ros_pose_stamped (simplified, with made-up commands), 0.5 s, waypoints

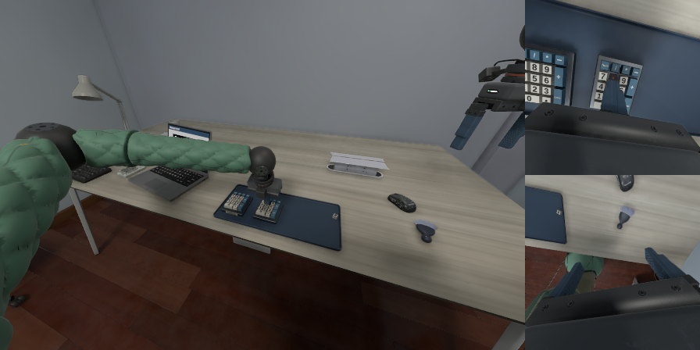R 491 -531 1091, 0 0 -100, 0 -100 0, 110. L 664 -59 803, 26 -12 -96, -41 -91 0, 0. Camera 148 -10 1239, 85 -5 -53, -6 -100 0
right_pose: {position: {x: 0.4907, y: -0.5310, z: 1.0913}, orientation: {x: -1.000, y: 0.000, z: 0.001, w: 0.001}}
right_gripper: {position: 0.1100}
left_pose: {position: {x: 0.6644, y: -0.0591, z: 0.8026}, orientation: {x: 0.967, y: -0.208, z: 0.143, w: 0.032}}
left_gripper: {position: 0.0000}

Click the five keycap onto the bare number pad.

right_pose: {position: {x: 0.4905, y: -0.5306, z: 1.0915}, orientation: {x: -1.000, y: 0.000, z: 0.001, w: 0.001}}
left_pose: {position: {x: 0.6638, y: -0.0583, z: 0.7863}, orientation: {x: 0.966, y: -0.208, z: 0.147, w: 0.033}}
left_gripper: {position: 0.0002}
